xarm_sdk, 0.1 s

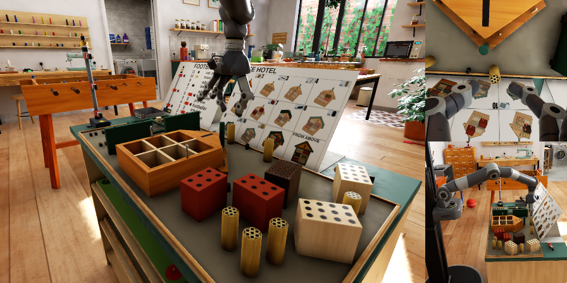R 758 142 143, 0 4 -100, 9 100 4, 46, tips 0 -39 176, 30 123 158, 0 30 178, -30 124 157. Camera 186 -328 309, 67 65 -36, 69 -72 0
arm.set_servo_cartesian([757.7, 142.1, 142.9, 177.6, -0.5, 174.9])
arm.set_gripper_position(256)
arm.move_thumb(0.0, -38.8, 175.6)
arm.move_index(30.3, 123.3, 158.3)
arm.move_middle(0.0, 30.4, 177.9)
arm.move_ring(-30.3, 124.3, 157.1)

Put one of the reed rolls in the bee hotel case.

arm.set_servo_cartesian([766.2, 142.2, 130.1, 177.6, 0.0, 174.8])
arm.set_gripper_position(198)
arm.move_thumb(0.0, -35.3, 175.2)
arm.move_index(30.3, 123.8, 157.3)
arm.move_middle(0.0, 25.3, 177.0)
arm.move_ring(-30.3, 123.4, 157.9)
